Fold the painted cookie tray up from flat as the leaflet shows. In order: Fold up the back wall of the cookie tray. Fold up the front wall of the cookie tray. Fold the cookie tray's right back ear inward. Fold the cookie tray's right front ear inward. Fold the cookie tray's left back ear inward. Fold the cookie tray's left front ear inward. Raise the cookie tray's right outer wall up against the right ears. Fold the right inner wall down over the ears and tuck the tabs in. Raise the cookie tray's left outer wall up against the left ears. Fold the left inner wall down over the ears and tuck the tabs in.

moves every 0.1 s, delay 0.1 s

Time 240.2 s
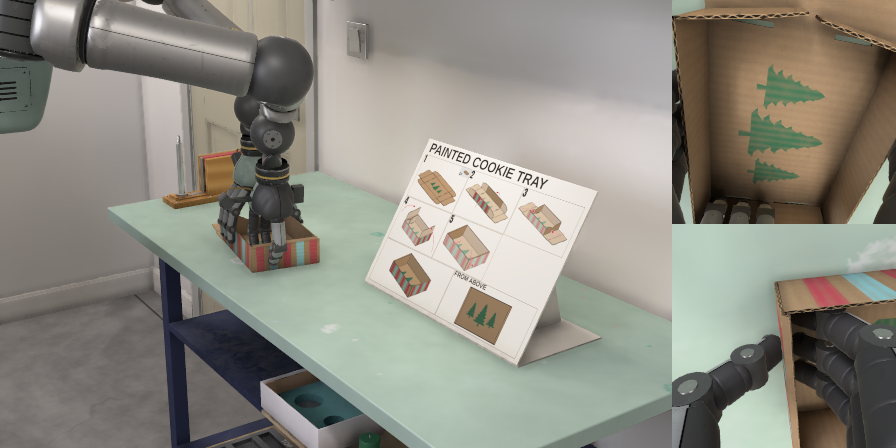C519 R477651645497600508462491592000t500492642i523510646m500510646r477510646e485555571 L468648678501600500588500547126t500581642i523436647m500434646r477432647e417534713

hold
Rt500520488i500485493m500485493r500485493
hold
Rt500521488 L499500501500501500500t500493503i500503500m500506501r500505501
Ri500484493m500484493r500484493 L499497503500503500500t500499500i500501500m500501500r500501500
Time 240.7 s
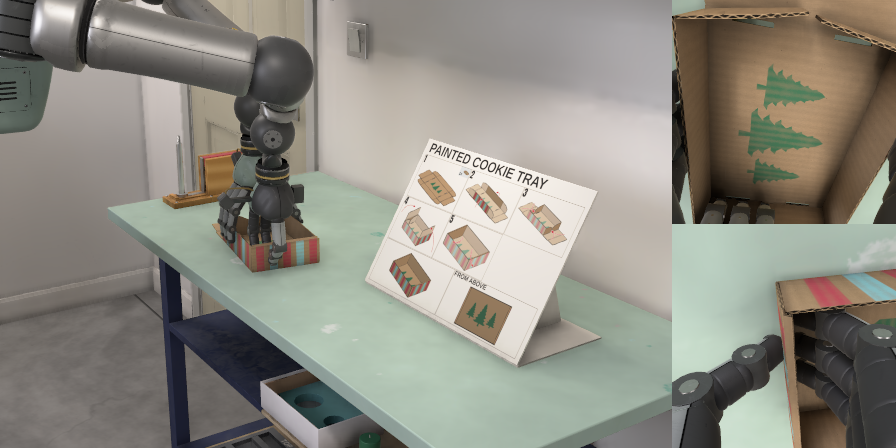C519 R477651645497600508462491592000t500493642i523510646m500510646r477510646e485555571 L468648678501600500588500547126t500581642i523436647m500434646r477432647e417534713

Rt500522487 L500494504500504500500t500501500i500499500m500499500r500499500
Rt500522486i500483492m500483492r500484492 L500493504500505500500
L500487503500503501500t500499501i500501500m500501500r500501500
Rt500524485i500482491r500483492 L501472501500497501500t500499500i500501500m500501500r500500501
